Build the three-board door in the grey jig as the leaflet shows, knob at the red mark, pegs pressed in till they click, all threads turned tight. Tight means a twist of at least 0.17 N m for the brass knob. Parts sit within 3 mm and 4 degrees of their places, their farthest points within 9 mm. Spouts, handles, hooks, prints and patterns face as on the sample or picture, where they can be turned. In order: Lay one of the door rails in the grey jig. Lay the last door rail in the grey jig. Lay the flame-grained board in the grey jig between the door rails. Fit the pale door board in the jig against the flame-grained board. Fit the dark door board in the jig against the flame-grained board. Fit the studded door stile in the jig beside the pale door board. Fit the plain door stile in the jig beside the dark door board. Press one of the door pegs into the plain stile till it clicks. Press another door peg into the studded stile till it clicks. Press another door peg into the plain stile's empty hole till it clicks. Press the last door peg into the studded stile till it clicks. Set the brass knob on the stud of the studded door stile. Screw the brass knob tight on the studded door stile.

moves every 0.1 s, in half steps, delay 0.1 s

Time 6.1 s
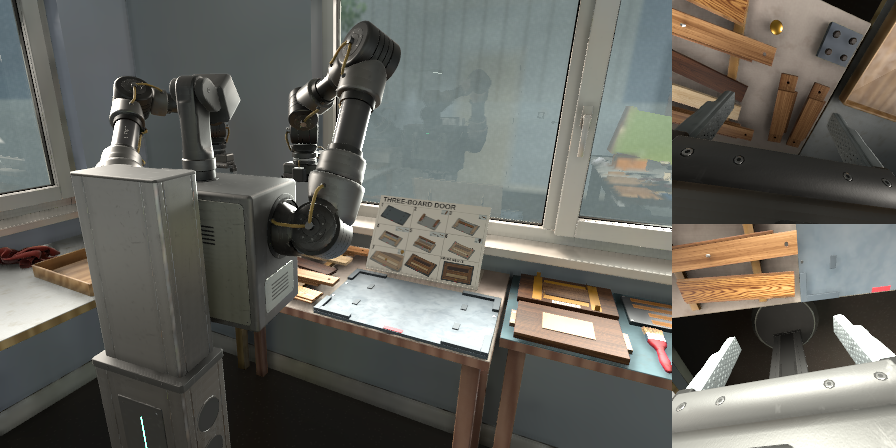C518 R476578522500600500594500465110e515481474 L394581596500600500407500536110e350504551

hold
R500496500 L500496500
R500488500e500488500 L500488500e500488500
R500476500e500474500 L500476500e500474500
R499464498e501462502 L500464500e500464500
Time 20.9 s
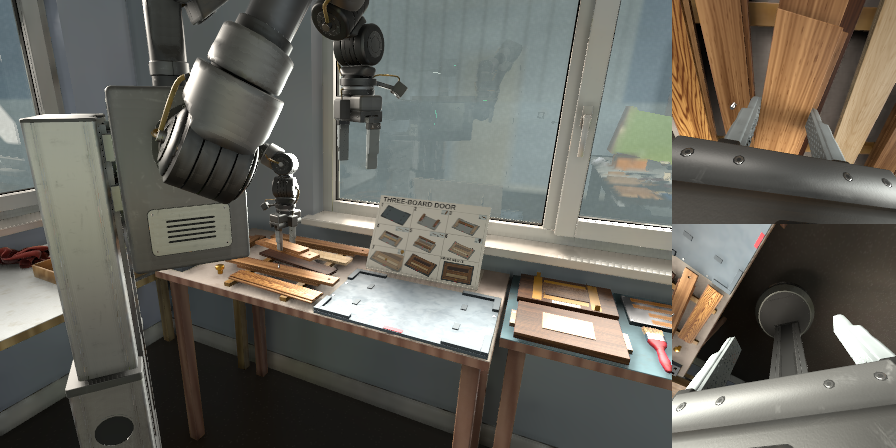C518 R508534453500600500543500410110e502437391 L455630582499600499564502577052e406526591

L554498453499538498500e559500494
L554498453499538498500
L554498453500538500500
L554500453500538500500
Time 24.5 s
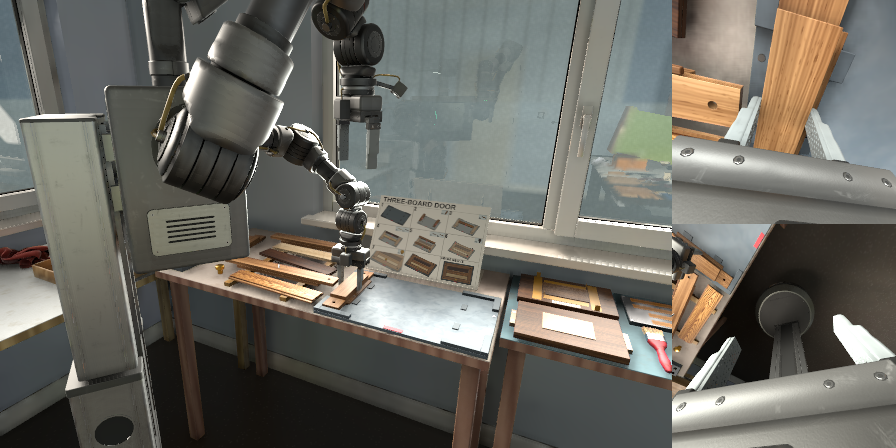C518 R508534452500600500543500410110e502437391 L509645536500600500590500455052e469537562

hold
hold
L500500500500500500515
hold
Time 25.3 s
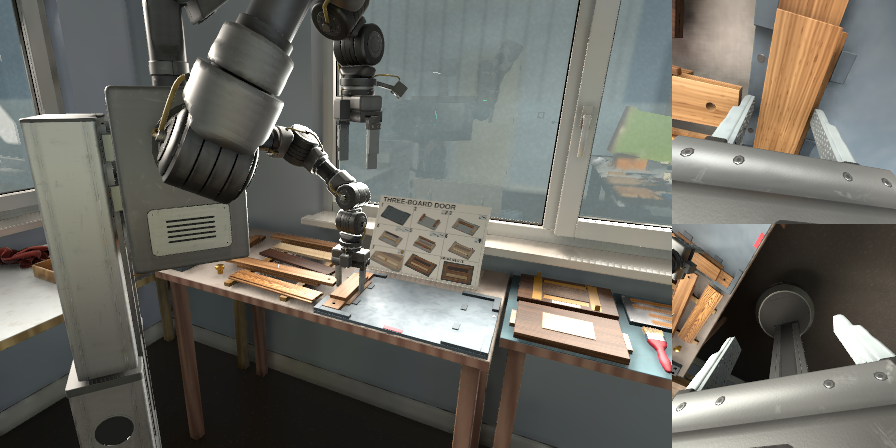C518 R508534452500600500543500410110e503437391 L509645536500600500590500455067e469537562

L500462500
L499454498
L499456498e500464507
L500472500
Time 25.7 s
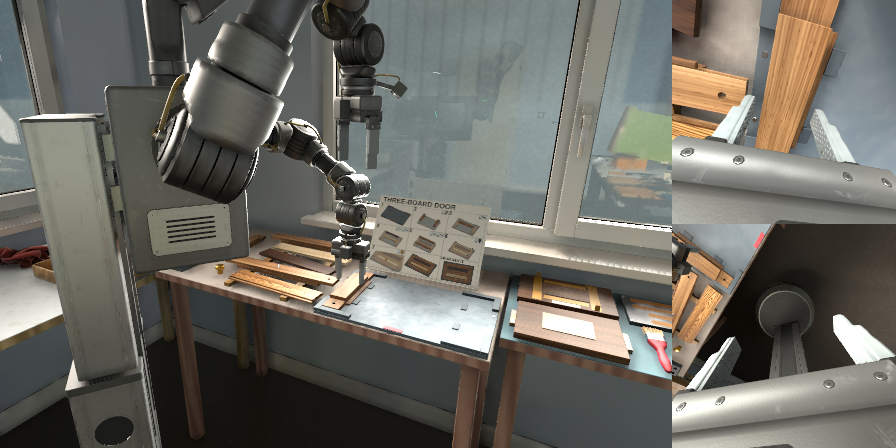C518 R508534452500600500543500410110e503437391 L509639536500600500589500455067e468533563

hold
hold
hold
B504500495
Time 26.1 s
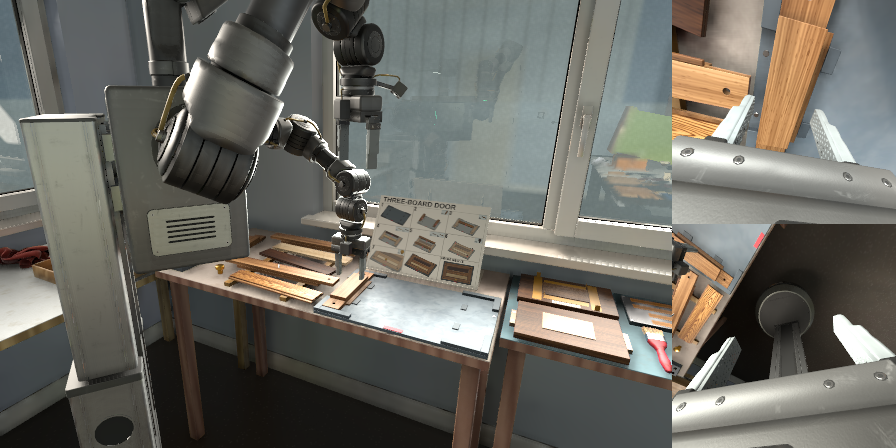C518 R508534452500600500543500410110e503437391 L509635536500600500590500455067e468530564

B515500483
B531499466
L511504499 B544498451
R521506500 B551497443
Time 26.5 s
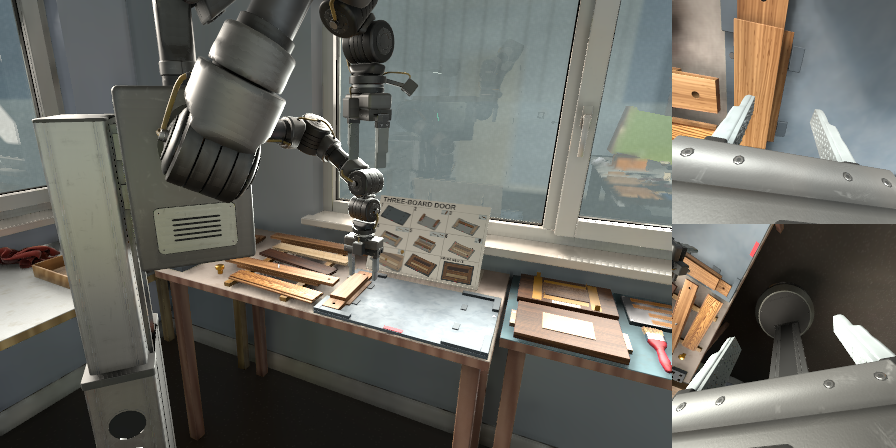C518 R516533449501600500536499407110e506437389 L524634532501600500586499449067e481530564

B552497442
R500500496 B548498449
B538499460
B523499474
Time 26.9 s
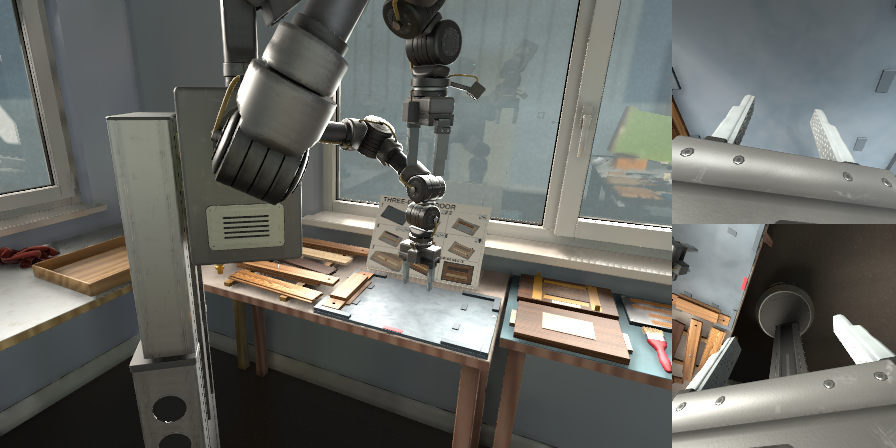C518 R542535439500600500520500402110e519437381 L562636520499600500577501436067e524530557

L492496502
R490496503 L493496504
hold
L496498500500500500500
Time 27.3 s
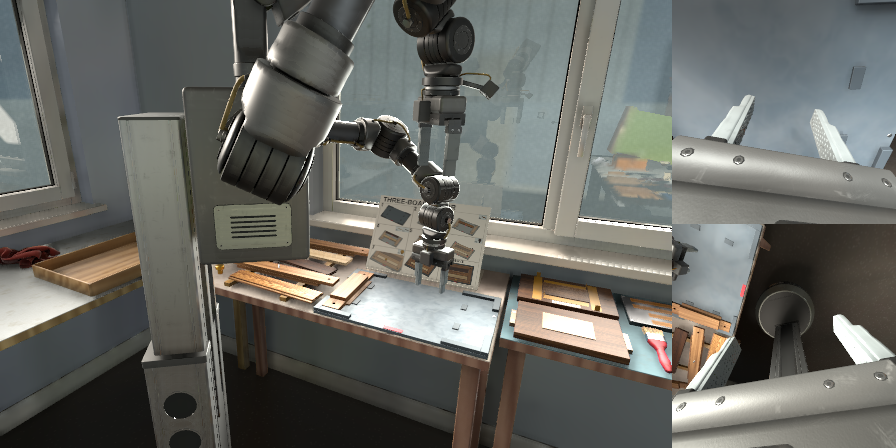C518 R544534437500600500517500402110e522437379 L567635517500600500575500433067e535530555

L502502499
hold
hold
hold
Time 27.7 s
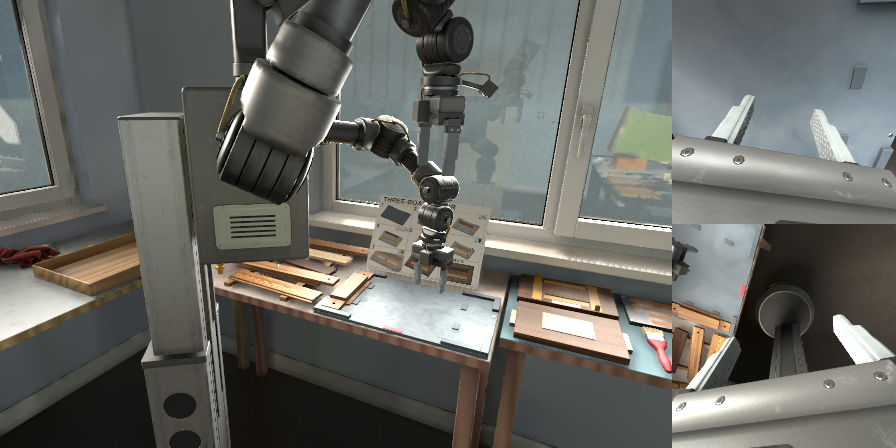C518 R544534437500600500517500402110e522437379 L567635517499600500574501433067e535530555

hold
hold
L476484518500498500507
L447470537500496500500
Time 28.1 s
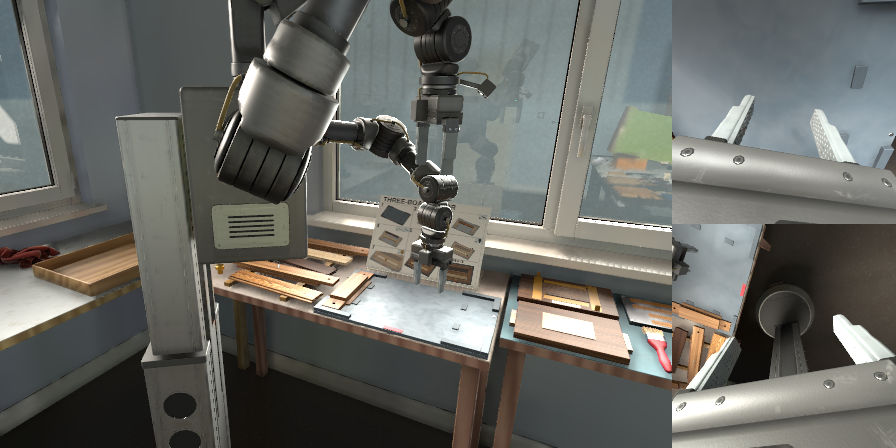C518 R544534437500600500517500402110e522437379 L566635517500600500575500433067e535530555

L424472553500496500500
L415482560500496500500
L408492564500494500500
L408498564500494500500
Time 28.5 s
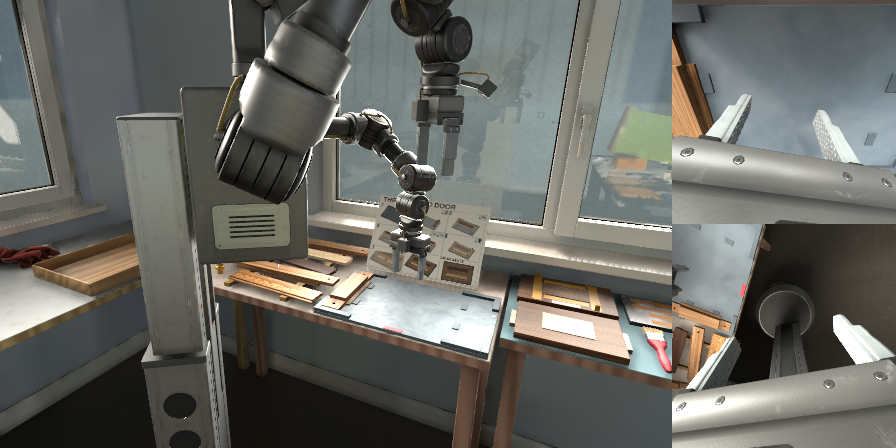C518 R544534437500600500517500402110e522437379 L550630529500600500577500436074e525526569

L409500563499494503500e423496567
L410500565499494503500e418494563
L409500563500494500500e403506565
L408500564500494500500e391514563
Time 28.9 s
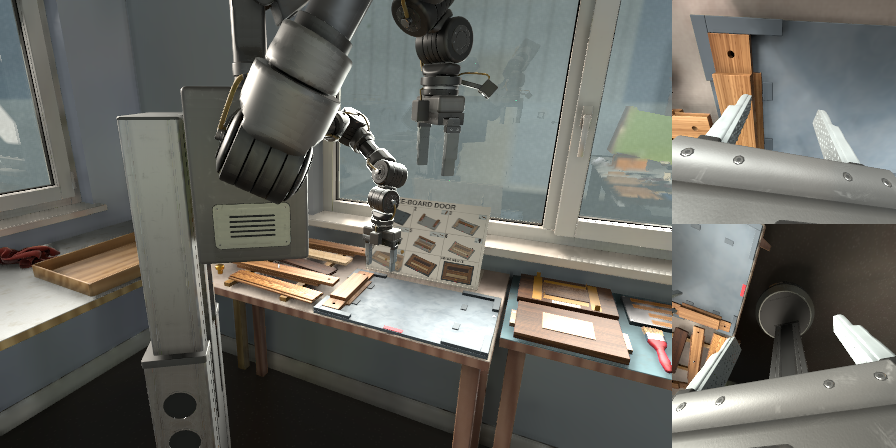C518 R544534437500600500517500401110e522437379 L531630543500600500580500440074e508525585

L408500564500494500500
L408500564500494500500
L408500564500494500500
L409500563501494502500
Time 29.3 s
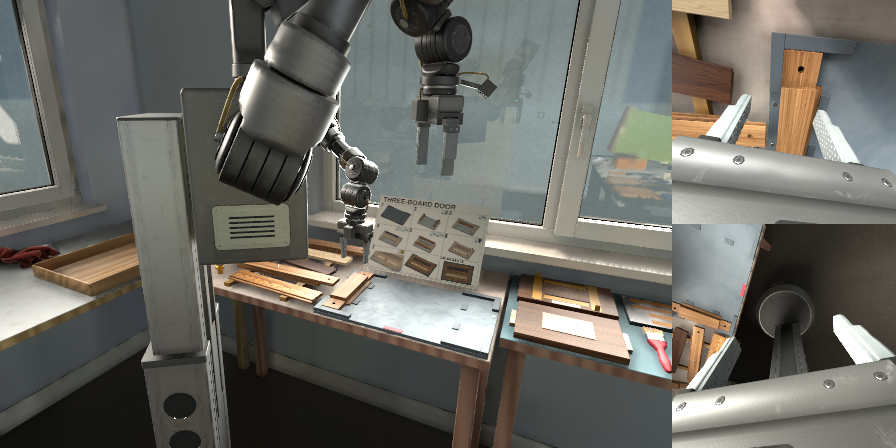C518 R544534437500600500517500402110e522437379 L511630557500600500582500443074e483526597

L411500562501494502500
L410500565500494500500
L408500564500494500500
L408500564500494500500
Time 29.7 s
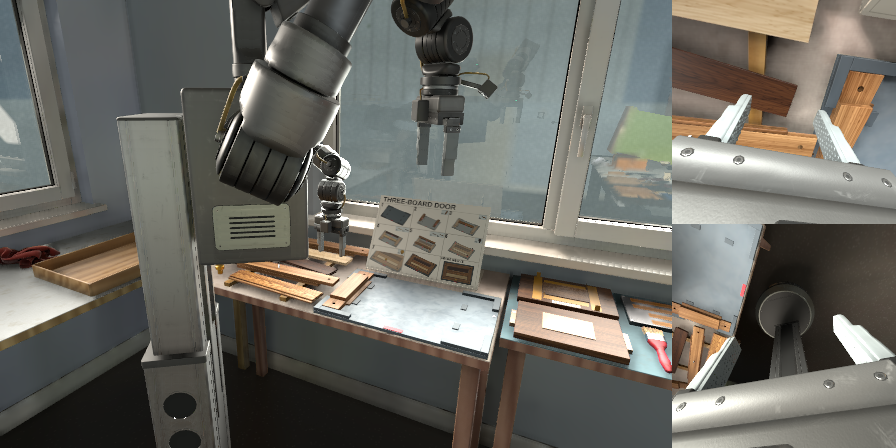C518 R544534437500600500517500401110e522437379 L491630571500600500585500447074e455526602

L408498564500494500500
L409498563500494500500
L410500565503494501500
L409500563503494501500
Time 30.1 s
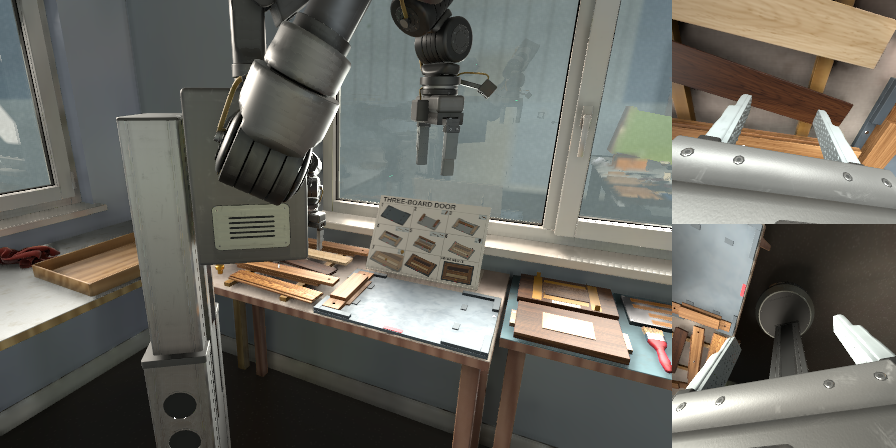C518 R544534437500600500517500402110e522437379 L472630586500600500587500451074e427524598

L409500563500494500500
L409498563500494500500
L408498564500494500500
L409500563500494500500
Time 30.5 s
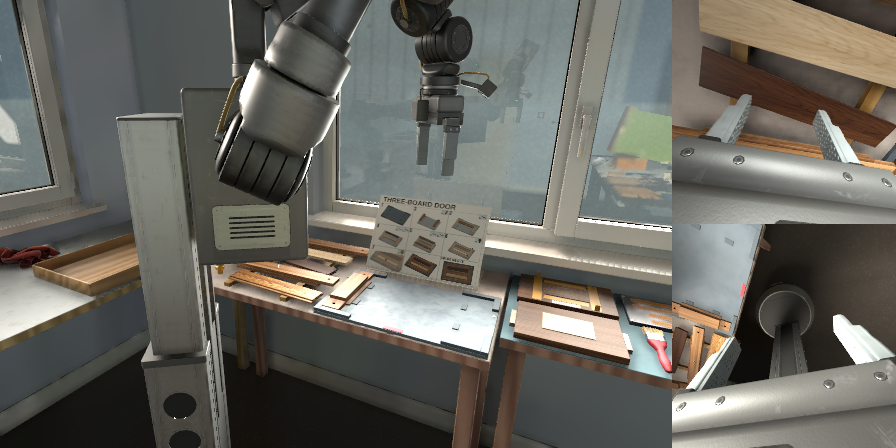C518 R544534437500600500517500401110e522437379 L452629600500600500589500455074e408520591

L409500563501494502500e457488474
L412500564501494502500e467492479
L409500563500494500500e477494483
L409500563502494499500e480496486
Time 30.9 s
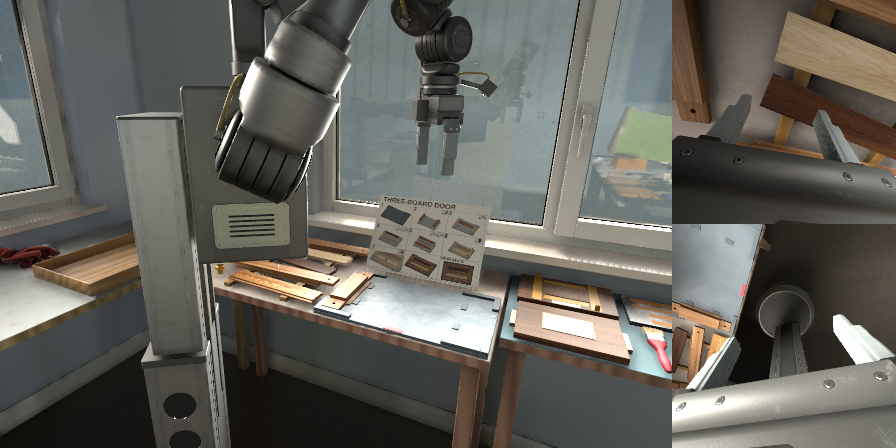C518 R544534437500600500517500402110e522437379 L433630614500600500591500459074e399518586

L409500563502494499500e492500493
L411504562501494502500e501510502
L416516559501494502500e507528508
L425530554500494500500e518540511
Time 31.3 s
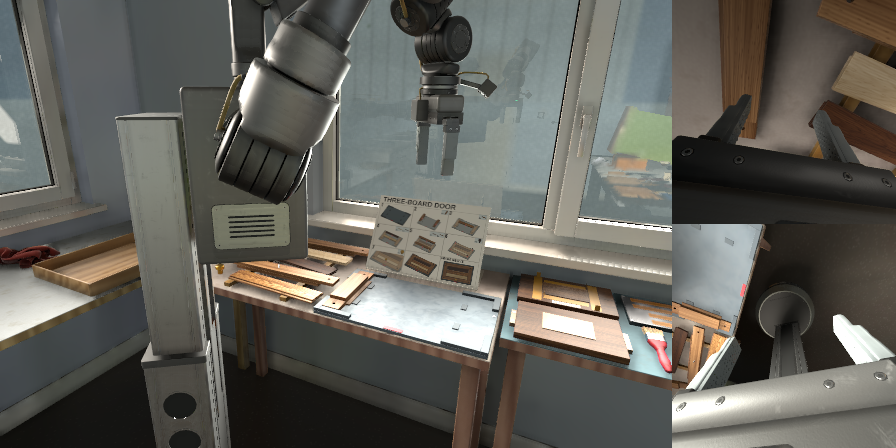C518 R544534437500600500517500402110e522437379 L414630628500600500593500463074e397518584

L445542541
L465544527501498502500
L483528514
hold
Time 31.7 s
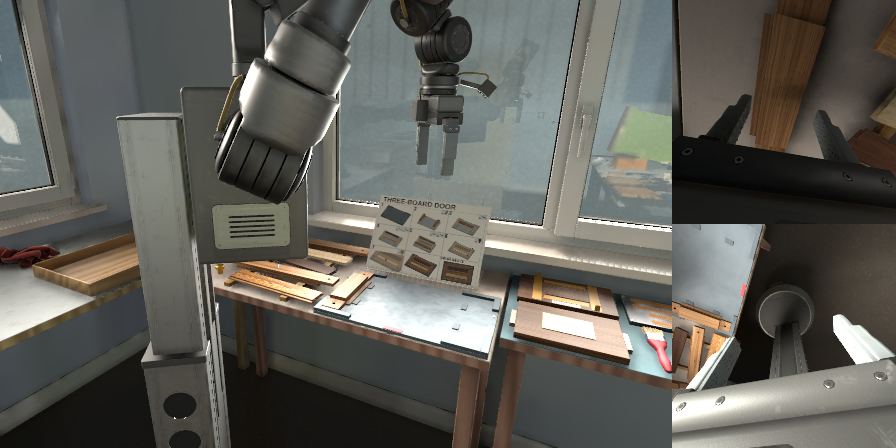C518 R544534437500600500517500402110e522437379 L403639636500600499594500465074e402527587

hold
hold
hold
hold
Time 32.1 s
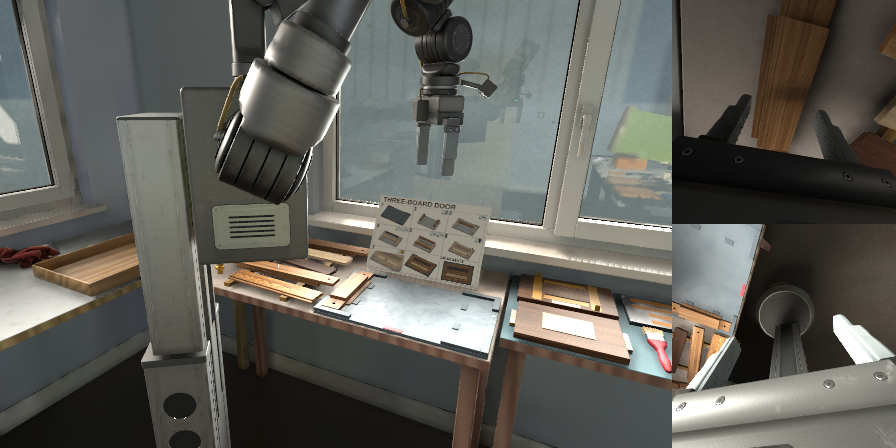C518 R544534437500600500517500401110e522437379 L403639636500600500594500465074e403528587

L500522500e499530494
L500542500502498499500e495566487
L500542500e497574486
L499532498500500500500e503558489
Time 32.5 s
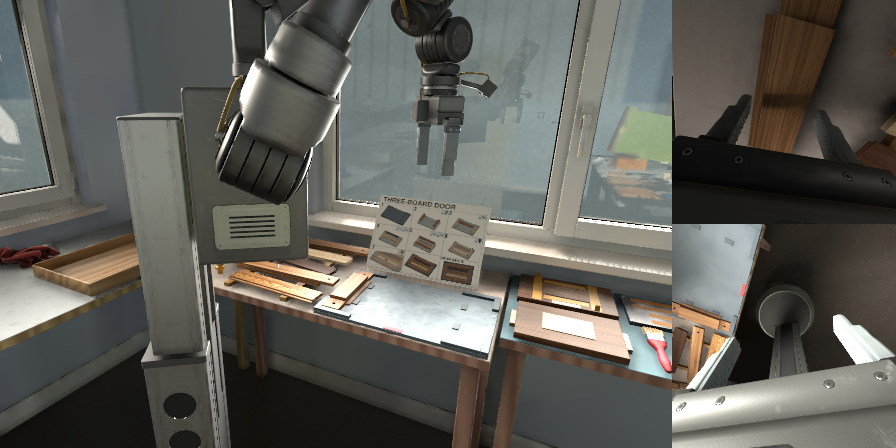C518 R544534437500600500517500402110e522437379 L403645636500600501594500466074e402535586

L501516497e502532496
L501504497
hold
hold
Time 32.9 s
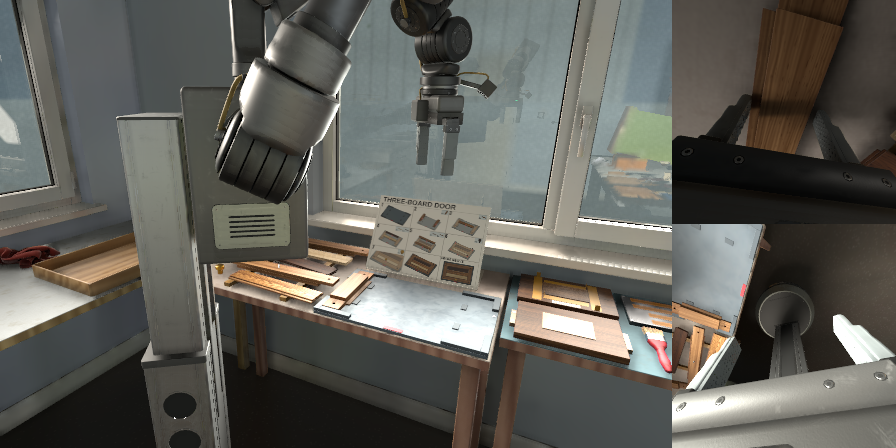C518 R544534437500600500517500402110e522437379 L403648636500600500594500466074e402543584

L500500500
hold
L500500500500500500460
L500500500500500500460
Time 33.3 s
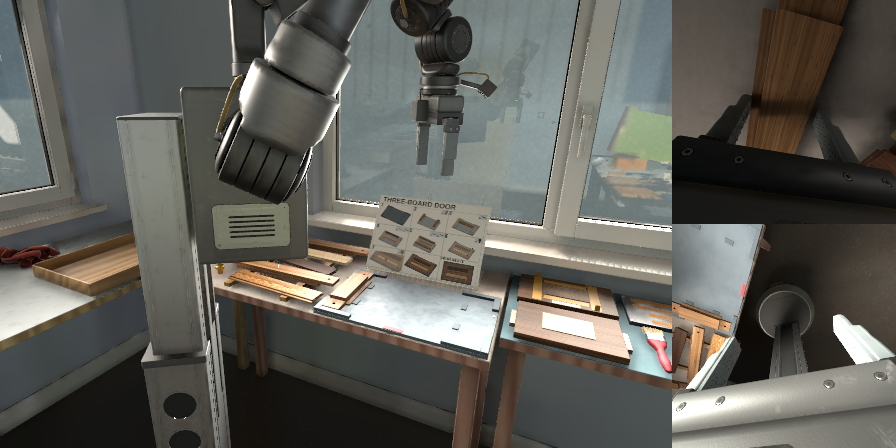C518 R544534437500600500517500402110e522437379 L403648636500600500594500466074e402543584

L500498500500500500460
L500498500500500500460
L500498500500500500490
L502498499500500500490
L503482498500500500490
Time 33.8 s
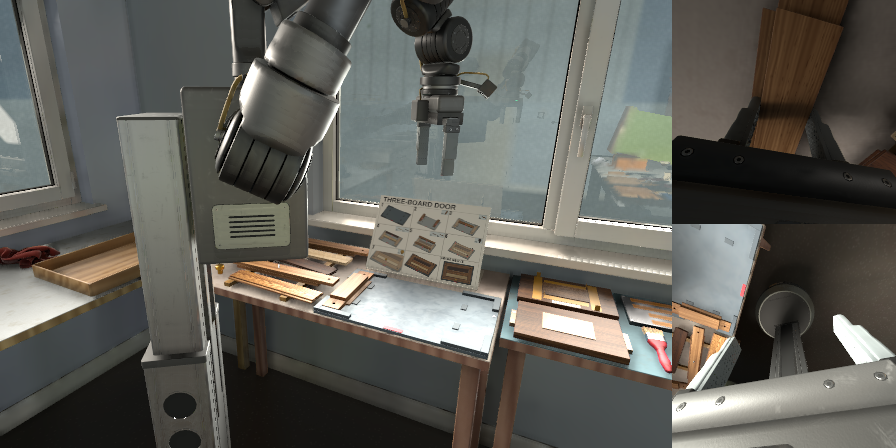C518 R544534437500600500517500402110e522437379 L403648636500600500594500466052e403543585

L502452496e476468495
L516430484e460454486
L542424465e450450473
L565436449
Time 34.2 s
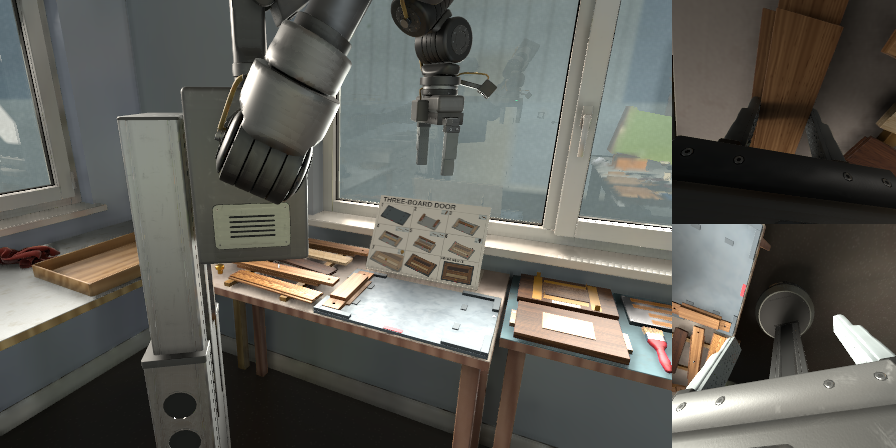C518 R544534437500600500517500402110e522437379 L404640635500600500594500466052e398537583

L578458439499502498500
L587478434
L592492431499502498500e493512492
L594500430
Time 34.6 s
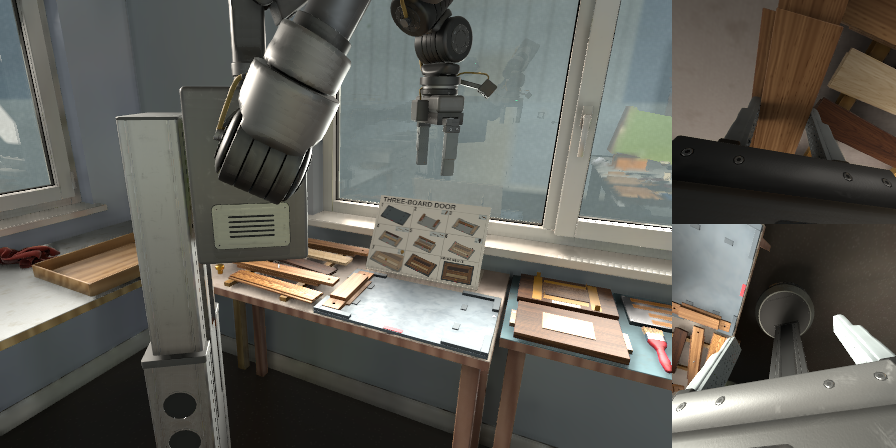C518 R544534437500600500517500401110e522437379 L420630622500600501594500465052e390531578

L593502429500502500500
L589500431500502500500
L594498430499502498500
L594500430499502498500
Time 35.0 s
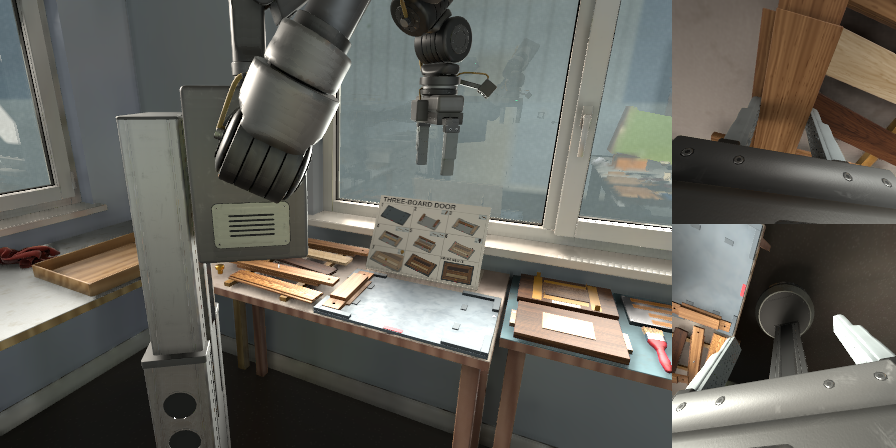C518 R544534437500600500517500402110e522437379 L439630607500600502593501464052e392533579

L592500431
L592498431500502500500e577484555
L592498431e593472562
L590498432499502498500e615462561
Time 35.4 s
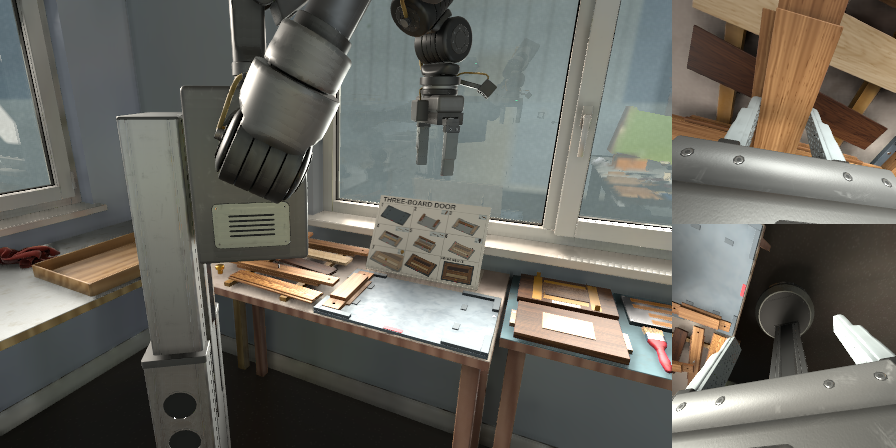C518 R544534437500600500517500402110e522437379 L459630592500600502593500463052e405533588

L593498433499502498500e638456560
L592500431500502500500e649470551
L592500431500502500500
L594498430e645506516
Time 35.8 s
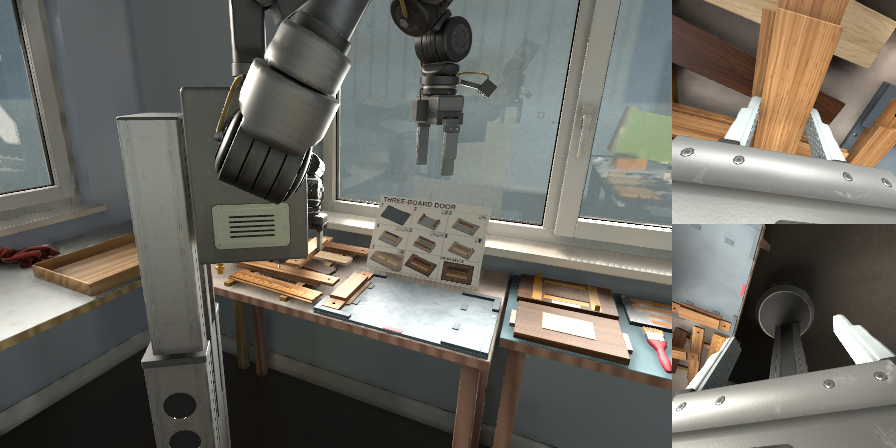C518 R544534437500600500517500402110e522437379 L478630577501600502592500461052e434525600

L592498431499502498500e640514503
L591500430e639520490
L593498433500502500500
L590498432500502500500
